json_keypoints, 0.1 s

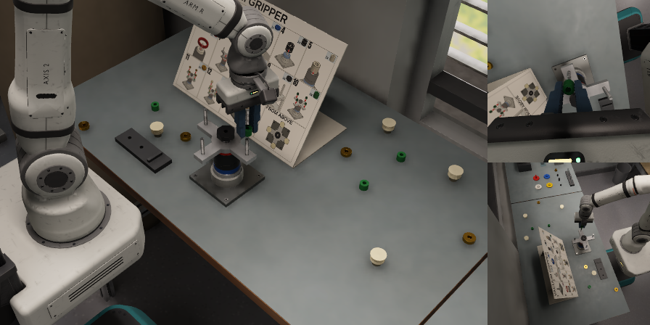R 393 -166 194, -1 0 -100, -96 29 1, 17. Base. Camera -301 -833 1068, 50 49 -71, 70 -72 0
{"arm": {"points": [394.3, -166.9, 314.5, 410.8, -171.7, 194.3, 375.1, -160.9, 194.7]}, "base": [0.0, 0.0, 0.000]}

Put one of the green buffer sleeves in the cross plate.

{"arm": {"points": [393.4, -166.6, 305.3, 407.9, -170.8, 185.1, 376.4, -161.3, 185.5]}}
